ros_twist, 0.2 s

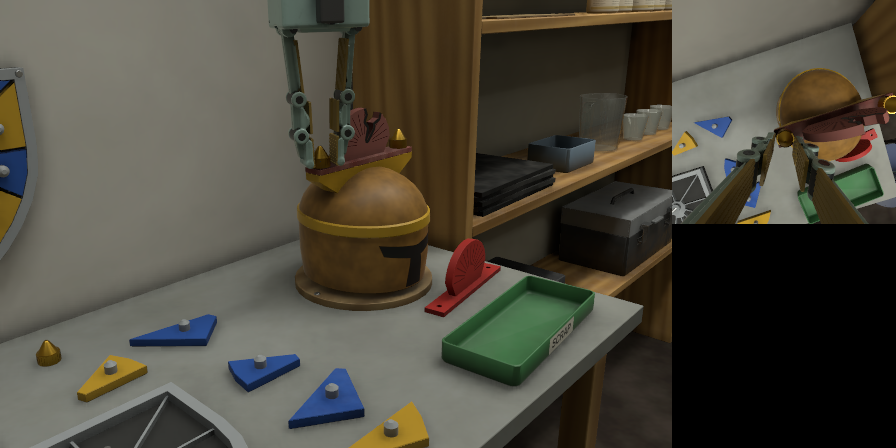R 694 628 237, 0 0 -100, -43 -90 0, 31. Camera 49 1241 420, 68 -67 -32, -71 -71 -3

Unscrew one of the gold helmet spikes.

twist: {linear: {x: 0.007, y: 0.013, z: 0.001}, angular: {x: 0.00, y: 0.00, z: -1.10}}
gripper: {position: 0.041}
